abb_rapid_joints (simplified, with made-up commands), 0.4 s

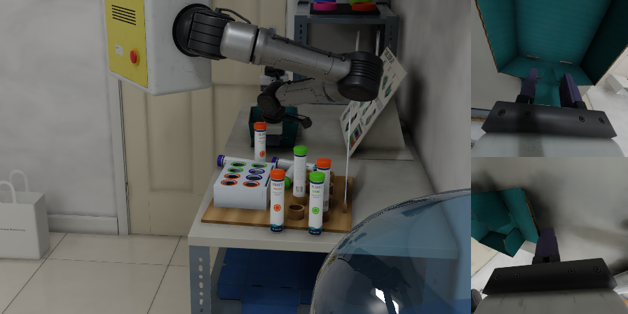R joints 74 35 -117 130 31 -57 149, 345 -60 904, 26 36 -89, -52 -73 -45, 0. L joints 61 39 -75 95 67 -87 -72, 533 204 933, 1 0 -100, -81 58 -1, 40. Torso joints 416. Base. Camera -742 -1607 1528, 49 80 -34, 85 -53 0
T_ROB_R: MoveAbsJ [73.8,35.1,-116.7,130.0,31.4,-57.1,149.2], v10, fine, tool0;
T_ROB_R: g_MoveTo 0.0;
T_ROB_L: MoveAbsJ [61.1,39.1,-75.4,95.0,67.3,-87.4,-72.2], v10, fine, tool0;
T_ROB_L: g_MoveTo 40.0;
Set_torso [416.3];
Set_base [0.0,0.0,0.0];

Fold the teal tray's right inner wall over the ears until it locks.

T_ROB_R: MoveAbsJ [75.2,32.2,-112.7,128.8,33.8,-57.5,149.3], v150, fine, tool0;
T_ROB_R: g_MoveTo 29.7;
T_ROB_L: MoveAbsJ [60.6,38.9,-75.7,94.6,67.2,-87.2,-72.3], v10, fine, tool0;
T_ROB_L: g_MoveTo 41.8;
Set_torso [415.4];
